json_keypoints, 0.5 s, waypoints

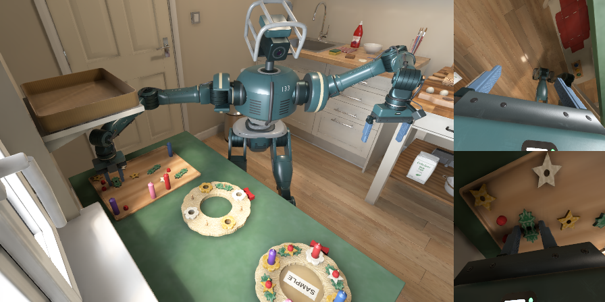R 372 -646 17, -1 -1 -100, -56 83 0, 38. L 408 349 236, 0 0 -100, 0 -100 0, 110. Base. Camera 1138 -190 705, -82 0 -58, 0 100 -1
{"right": {"points": [373.4, -645.3, 137.0, 388.4, -670.1, 17.1, 356.0, -622.3, 17.0]}, "left": {"points": [407.7, 349.1, 356.5, 407.9, 284.1, 236.5, 407.7, 414.1, 236.5]}, "base": [0.0, 0.0, 0.000]}

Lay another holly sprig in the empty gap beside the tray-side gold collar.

{"right": {"points": [374.8, -643.9, 140.6, 383.7, -659.8, 20.7, 363.4, -629.9, 20.6]}, "left": {"points": [407.8, 349.0, 356.5, 407.9, 284.0, 236.5, 407.8, 414.0, 236.5]}, "base": [-0.2, 0.1, 0.000]}
